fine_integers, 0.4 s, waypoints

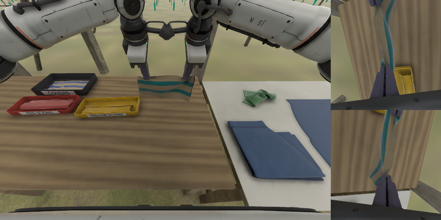R 570 -89 211, 34 0 -94, 94 -1 34, 2. L 571 81 211, 34 0 -94, -94 0 -34, 2. Base. Head 0 49. Camera 148 0 471, 66 0 -75, 0 -100 0
56981,-8945,21135,20361,20246,3610,206,57066,8141,21106,-20262,20370,-3628,178,0,0,0,1,8512

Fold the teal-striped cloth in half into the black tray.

56968,-8987,21133,20330,20251,3584,0,57089,8155,21075,-20251,20359,-3616,308,-184,2,-502,18,8512
